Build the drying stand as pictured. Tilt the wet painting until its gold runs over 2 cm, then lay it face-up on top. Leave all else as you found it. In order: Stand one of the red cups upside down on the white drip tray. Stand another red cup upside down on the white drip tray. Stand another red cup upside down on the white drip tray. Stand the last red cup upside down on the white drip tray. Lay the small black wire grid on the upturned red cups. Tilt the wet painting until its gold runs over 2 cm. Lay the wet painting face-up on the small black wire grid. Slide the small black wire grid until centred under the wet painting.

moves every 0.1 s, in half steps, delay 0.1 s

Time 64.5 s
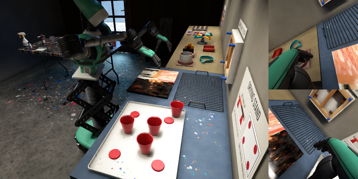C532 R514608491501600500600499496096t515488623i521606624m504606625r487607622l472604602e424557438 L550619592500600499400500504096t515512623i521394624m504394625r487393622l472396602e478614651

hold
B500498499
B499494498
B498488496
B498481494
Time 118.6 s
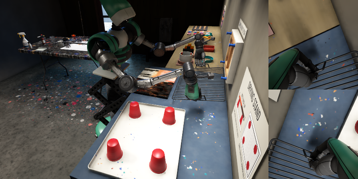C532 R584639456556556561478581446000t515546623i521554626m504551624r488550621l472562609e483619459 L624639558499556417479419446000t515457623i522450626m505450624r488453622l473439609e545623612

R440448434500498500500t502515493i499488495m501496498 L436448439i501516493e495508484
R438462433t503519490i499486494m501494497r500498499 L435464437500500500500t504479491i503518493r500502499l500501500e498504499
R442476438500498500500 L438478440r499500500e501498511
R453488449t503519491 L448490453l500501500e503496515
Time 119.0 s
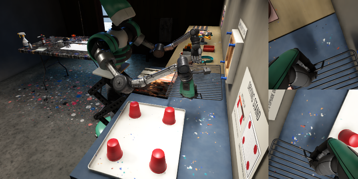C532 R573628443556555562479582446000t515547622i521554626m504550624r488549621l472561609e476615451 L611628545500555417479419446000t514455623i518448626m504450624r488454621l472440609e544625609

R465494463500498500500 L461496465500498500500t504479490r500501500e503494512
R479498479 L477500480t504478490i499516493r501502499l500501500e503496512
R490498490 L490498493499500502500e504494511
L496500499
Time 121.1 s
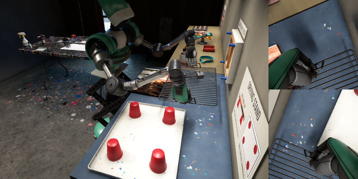C532 R561627431555555563480581446000t515548622i522554626m504550624r488548620l472561609e467615444 L599627533501555417480418446000t514455623i521448626m504450624r488455621l473444609e541624609

B487468501
B485464501
B483460501
B482456501
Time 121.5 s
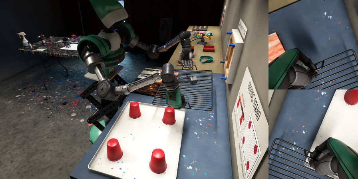C532 R551627421555555563480582446000t515548622i522554626m504550624r488548620l472561609e457615434 L589627523501555417480418446000t514455623i521448626m504450624r488455621l473444609e530624599

B481454501
B480452501
B479450501
B478448501
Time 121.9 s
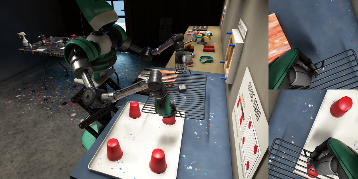C532 R536627406554555563480582446000t515548622i522554626m504550624r488548620l472561609e442615419 L573627508501555417480419446000t514455623i521448626m504450624r488455621l473444609e515624584

B478448501
B478448501
B478449501
B479450502
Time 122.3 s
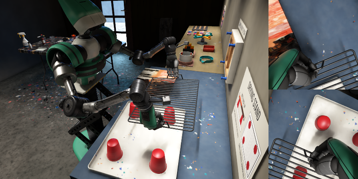C532 R519627389554555563480582446000t515548622i522554626m504550624r488548620l472561609e425615401 L556627491502555417480419445000t514455623i521448626m504450624r488455621l473444609e498624567

B480451502
B481453501
B481456501
Ll498501500 B483459501
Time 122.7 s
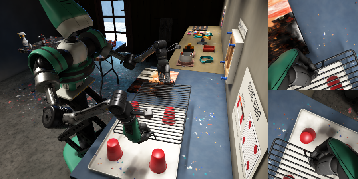C532 R504627373554555564480582446000t515548622i522554626m504550624r488548620l472561609e410615385 L540627475502555417480419445000t514455623i521448626m504450624r488455621l473444609e481624551

B484462501
B486466500
B488471500
B490476501
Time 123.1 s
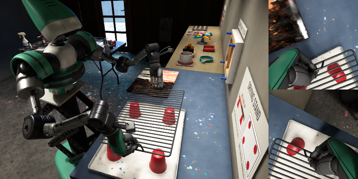C532 R491627360554555564481582446000t515548622i522554626m504550624r488548620l472561609e398615372 L528627462502555417480419445000t514455623i521448626m504450624r488455621l472444609e468624538

B491480501
B494485500
B496491500
hold
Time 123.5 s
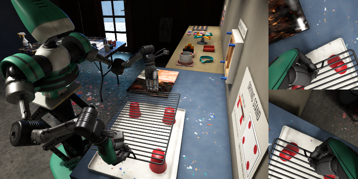C532 R485627353554555564481582446000t515548622i522554626m504550624r488548620l472561609e391615365 L521627456502555417480419445000t514455623i521448626m504450624r488455621l472444609e462624531

hold
hold
hold
hold
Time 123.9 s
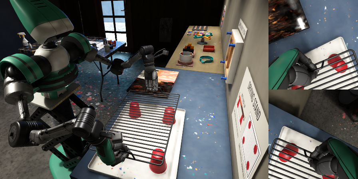C532 R485627353554555564481582445000t515548622i522554626m504550624r488548620l472561609e390615365 L521627456502555417480419445000t514455623i521448626m504450624r488455621l472444609e461624531

Li498515494
Lt504478489
Lt504479490i500518493l499501500
Li503521492
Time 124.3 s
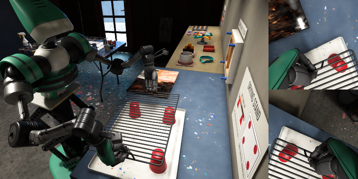C532 R484627353554555564481582446000t515548622i522554626m504550624r488548620l472561609e390615364 L520627455502555417480419445000t513455623i516447626m504450624r488455621l472444609e461624531

hold
Li500517493l499501500
R503500500500500503500 L502500501500500503500i500515494r500499500
R508506499501498506500 L504506501502498504500i499513495
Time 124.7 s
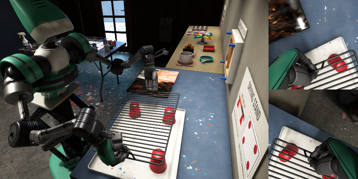C532 R485627353554555564481582446000t515548622i522554626m504550624r488548621l472561609e390615364 L521627455502555417481419445000t514456623i521449626m504451624r488455621l472445609e461624531

R515516497503498510500r500499500 L507518500504498508500t503477489i495510496r500501499l498501500
R518530493504498511500 L507530500504496511500i494507497l497502500
R514534495502498507500 L504536501501496508500i496511496l498502500
R504534498 L499534502i498514494
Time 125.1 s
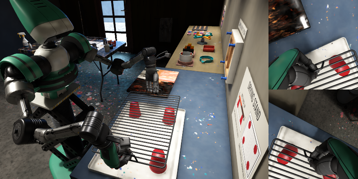C532 R487631352549557566477582447000t515548622i522554626m504550624r488548621l472561609e395612366 L522631455500557418486419443000t514455623i522449626m504451624r488456620l472445609e461623529

R497522500500500503500 L498522503l499502500
R497512500t502515493i499489495m500496498 L498512503500500500500t503482492i498511496m500504498
R498506499500500500500t501506497i499496498m500498499 L499506502t501493498i498504499m500502500l499500500
Rt500499500i500501500m500502500r500503500l500501500 Lt500501500i499499500m500499500r500499500l500499500
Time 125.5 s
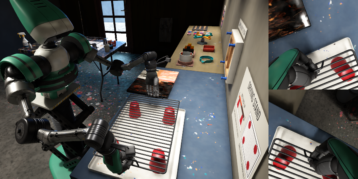C532 R488636352548558566475581447000t515547622i522553625m504550624r488548621l472561609e396613367 L522637455500557418488419443000t514455623i523450626m504451624r488456620l473446610e460626529

Rt500491501i500506500m500508500r500511501l500507500 L500502500t500501500i499499500r500498500l500498500
Rt500485501i500511500m500510500r500516501l499513501 Lt500501500i500496501m500498500r500497500l500498500
R496498495t500485502m500512501r500511500l500510500 L502498507t500501499i500496500m500497500r500497500l499496500
R494494485t500490501i499506500m500512502r500508500l501504500 L505492516t500504499i500497498m500494500r499493501l500495499
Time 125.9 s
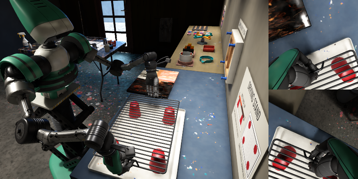C532 R488637352548558566475581447003t515539623i522560625m504555623r488558621l472568609e396613367 L522637455500557418488419443000t513458624i522449626m504450624r488454620l473444610e460626529

R489486469498502499500m500509502r500505500l501499500 L510486533t501512500i500489499m500489501r499483502l500490500
R486478456m500504500l500497500 L515478547501498498500t502515500i499486499m500488501r500487501l501493500
R484468462498508493500t500499500m499500500r500501500l500496500 L510470543499490494500t502513500r500491500l500493500
R487460477494518488500m500498500 L505462526497482488500t501505500r500494500
